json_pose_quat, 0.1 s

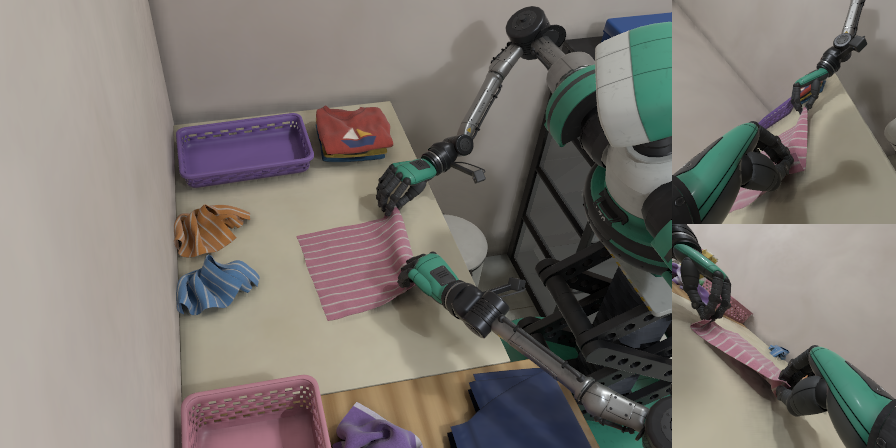R 507 -233 790, 61 29 -74, 66 33 67, 0, tips 16 46 122, 21 58 125, 4 53 124, -12 51 122, -28 53 109. L 503 -22 791, 18 -50 -85, -29 80 -53, 0, tips 15 -50 120, 22 -55 125, 4 -55 124, -12 -51 122, -28 -53 109. Base. Camera 835 783 1772, -14 -71 -69, -98 20 0
{"right": {"position": [0.507, -0.233, 0.790], "rotation": [0.196, 0.492, 0.792, 0.303], "gripper": 0.000, "thumb": [0.016, 0.046, 0.122], "index": [0.021, 0.058, 0.125], "middle": [0.004, 0.053, 0.124], "ring": [-0.012, 0.051, 0.122], "little": [-0.028, 0.053, 0.109]}, "left": {"position": [0.503, -0.022, 0.791], "rotation": [0.049, -0.165, 0.946, -0.273], "gripper": 0.000, "thumb": [0.015, -0.050, 0.120], "index": [0.022, -0.055, 0.125], "middle": [0.004, -0.055, 0.124], "ring": [-0.012, -0.051, 0.122], "little": [-0.028, -0.053, 0.109]}, "base": [0.000, 0.000, 0.000]}

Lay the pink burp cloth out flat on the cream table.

{"right": {"position": [0.506, -0.233, 0.790], "thumb": [0.018, 0.059, 0.115], "index": [0.020, 0.045, 0.120], "middle": [0.005, 0.050, 0.122], "little": [-0.028, 0.054, 0.109]}, "left": {"position": [0.502, -0.022, 0.791], "thumb": [0.018, -0.059, 0.115], "index": [0.020, -0.044, 0.121], "middle": [0.005, -0.050, 0.122]}}
